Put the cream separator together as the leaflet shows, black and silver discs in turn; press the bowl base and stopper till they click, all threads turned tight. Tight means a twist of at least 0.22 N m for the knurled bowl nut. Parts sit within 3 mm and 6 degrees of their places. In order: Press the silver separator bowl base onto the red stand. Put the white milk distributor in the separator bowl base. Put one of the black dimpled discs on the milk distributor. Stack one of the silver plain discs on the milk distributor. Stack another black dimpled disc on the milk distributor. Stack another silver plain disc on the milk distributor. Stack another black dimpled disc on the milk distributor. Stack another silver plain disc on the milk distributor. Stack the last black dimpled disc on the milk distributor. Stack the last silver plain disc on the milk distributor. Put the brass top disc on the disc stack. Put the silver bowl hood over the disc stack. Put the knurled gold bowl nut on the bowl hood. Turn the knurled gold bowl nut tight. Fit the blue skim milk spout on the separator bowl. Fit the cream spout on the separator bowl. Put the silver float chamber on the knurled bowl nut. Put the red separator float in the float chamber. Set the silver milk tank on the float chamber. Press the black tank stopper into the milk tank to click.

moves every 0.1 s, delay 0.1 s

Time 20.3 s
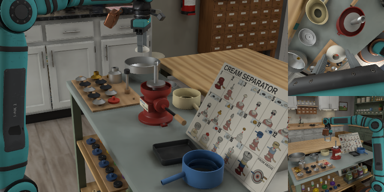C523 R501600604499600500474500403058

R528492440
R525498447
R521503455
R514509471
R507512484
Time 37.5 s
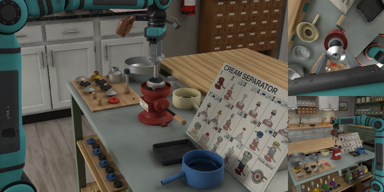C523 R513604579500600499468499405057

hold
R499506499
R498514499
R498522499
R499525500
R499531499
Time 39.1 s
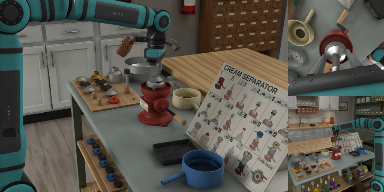C523 R513624579500600500468500405070

hold
R498491501
R496478504
R488468513
R477467527
R467475540
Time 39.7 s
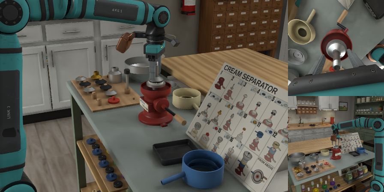C523 R512618581500600500468500405070

R461486548
R459497551
R458505552
R458511552
R458514551
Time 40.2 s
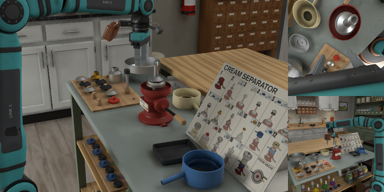C523 R497613601500600499468499405070

R458517550
R459520549
R460523549
R461525548
R461528548
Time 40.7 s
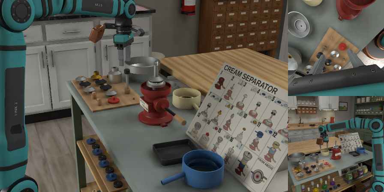C523 R479621623500600499468499405070

R462530547
R462533545
R464536543
R467539539
R473542532
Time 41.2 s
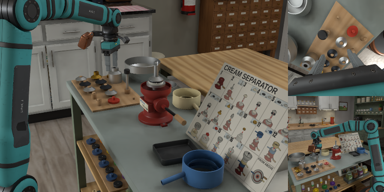C523 R463634644500600499468499405070

R481539523
R489532512
R495520504
R498510500
hold
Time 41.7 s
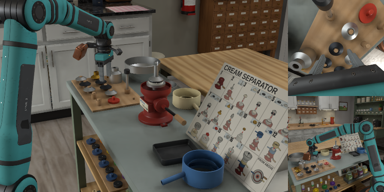C523 R456650654500600499468499405070

R500499499501500500500
hold
hold
R499510499
R499522499
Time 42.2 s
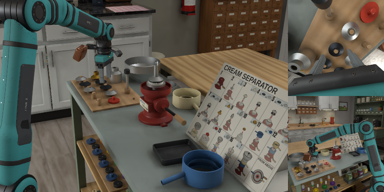C523 R456650654500600500468500405070

R499528499
R500525499
R500515499
hold
R499500499
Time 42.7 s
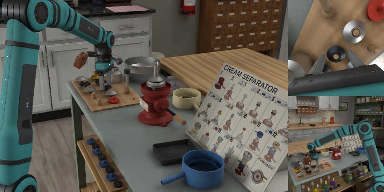C523 R456660654500600500468500405070

R499498499500500500460
R499498499500500500460
R499498499500500500460
R499498499500500500490
R499498499500500500490
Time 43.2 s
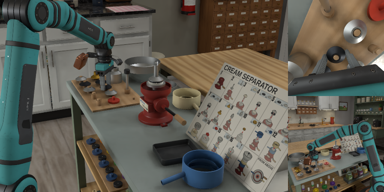C523 R456661654500600500468500405057

R500499499500500500490
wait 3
R499498499
hold
hold
R500487499
R501474498
R506458491
R513449482
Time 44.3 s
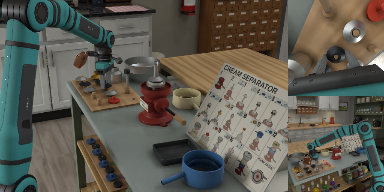C523 R456658654500600500468500405057

R521447472
R526448465
R530454461
R531457458
R533460457
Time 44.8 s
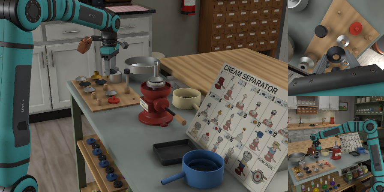C523 R464636642499600500468500405057

R534462455
R535464455
R535465454
R536466453
R536468452
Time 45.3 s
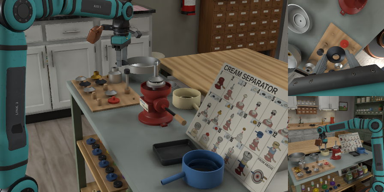C523 R479620623499600500468500405057

R537470452
R537471452
R538472451
R538474450
R538476449
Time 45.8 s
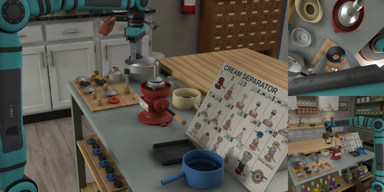C523 R495608603499600500468500405057

R538480450
R536488454
R531496461
R520506474
R510511485
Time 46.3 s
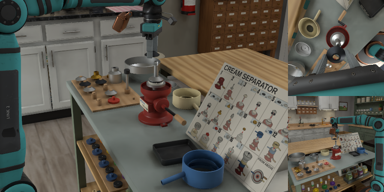C523 R510601583499600500468500405057

R503511495
hold
hold
hold
hold
